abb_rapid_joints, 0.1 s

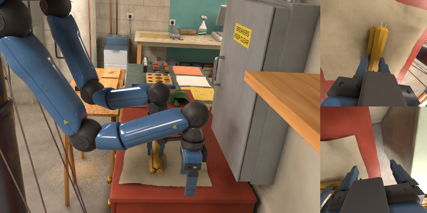R joints 6 25 88 0 -113 -6, 570 -267 975, 0 0 -100, 0 -100 0, 94. L joints -36 25 86 0 -111 -53, 480 -80 960, 0 0 -100, -100 -1 0, 34. Torso joints 755. Base. Camera 417 -979 1530, 7 91 -40, 100 -5 6
T_ROB_R: MoveAbsJ [6.0,25.0,88.4,0.0,-113.5,-6.0], vmax, fine, tool0;
T_ROB_R: g_MoveTo 94.0;
T_ROB_L: MoveAbsJ [-36.5,24.9,85.8,0.1,-110.5,-53.2], vmax, fine, tool0;
T_ROB_L: g_MoveTo 33.6;
Set_torso [754.8];
Set_base [0.0,0.0,0.0];

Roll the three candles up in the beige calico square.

T_ROB_R: MoveAbsJ [6.0,24.7,88.0,0.0,-112.7,-6.0], vmax, fine, tool0;
T_ROB_L: MoveAbsJ [-36.5,24.5,85.5,0.1,-109.8,-53.1], vmax, fine, tool0;
Set_torso [772.0];
Set_base [-0.1,0.1,0.0];
